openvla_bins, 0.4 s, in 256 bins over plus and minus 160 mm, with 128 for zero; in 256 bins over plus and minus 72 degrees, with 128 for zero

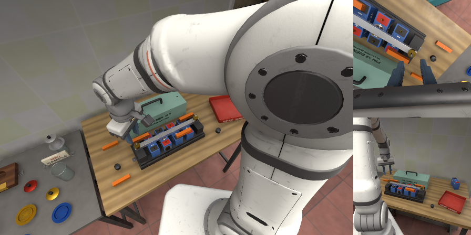R -152 63 566, 0 60 80, -39 73 -56, 32. Base. Head 8 53. Camera 1410, 0 -61 -79

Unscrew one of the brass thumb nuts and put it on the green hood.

128 152 161 128 129 128 73 128 128 128 128 128
